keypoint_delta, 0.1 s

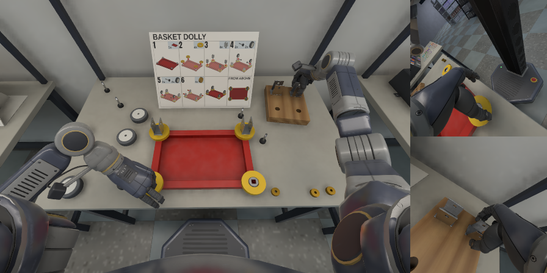R 412 532 595, 0 100 0, 13 0 99, 48, tips 15 16 125, 23 78 126, 7 78 125, -10 40 67, -21 39 60. L -182 517 128, 0 100 -1, -90 1 45, 89, tips 15 5 124, 24 -99 126, 7 -99 126, -10 -40 66, -21 -39 59. Base. Head 0 57. Camera 598, 0 84 54, 100 0 0

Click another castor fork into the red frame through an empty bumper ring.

R501501499499499496500499505t500500500i500500500m500500500r500500500l500500500 L500500500504500498496500502t500500500i500500500m500500500r500500500l500500500 B500500500
